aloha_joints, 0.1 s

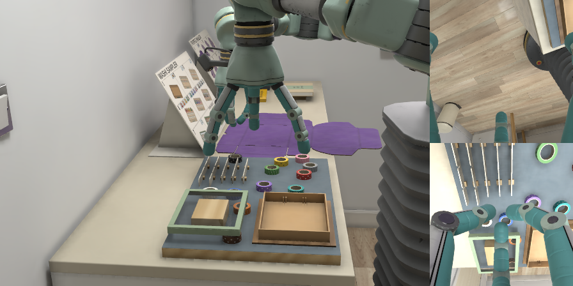R joints 99 39 -93 88 -120 113 50, 551 -234 188, 0 0 -100, -78 62 0, 15, tips 0 -16 146, 13 7 146, -13 7 146. L joints 116 46 -98 90 -116 125 -89, 509 286 309, 0 0 -100, 0 -100 0, 142, tips 0 82 147, 71 -41 147, -71 -41 147. Torso joints 345. Base. Camera 529 1103 578, 5 -95 -32, -100 -4 -4
[2.029, 0.795, -1.714, 1.568, -2.021, 2.187, -1.560, 1.00, 0.000, 0.082, 0.147, 0.071, -0.041, 0.147, -0.071, -0.041, 0.147, 1.722, 0.678, -1.631, 1.527, -2.099, 1.968, 0.873, 0.10, 0.000, -0.016, 0.146, 0.013, 0.007, 0.146, -0.013, 0.007, 0.146, 0.345, 0.000, 0.000, 0.000]

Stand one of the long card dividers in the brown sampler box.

[2.029, 0.796, -1.714, 1.568, -2.021, 2.187, -1.560, 1.00, 0.000, 0.082, 0.147, 0.071, -0.041, 0.147, -0.071, -0.041, 0.147, 1.689, 0.664, -1.655, 1.449, -2.093, 1.912, 0.721, 0.11, 0.000, -0.015, 0.146, 0.014, 0.008, 0.146, -0.014, 0.008, 0.146, 0.345, 0.000, 0.000, 0.000]
